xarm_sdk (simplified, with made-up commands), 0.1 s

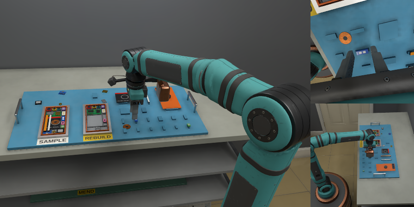R 522 231 52, 0 0 -100, 100 7 0, 37. Camera -384 334 710, 82 -17 -55, -15 -99 8
arm.set_servo_cartesian([522.1, 231.5, 52.0, -179.9, -0.3, 94.0])
arm.set_gripper_position(282)

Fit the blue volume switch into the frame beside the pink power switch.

arm.set_servo_cartesian([522.2, 225.3, 50.0, -180.0, 0.1, 94.0])
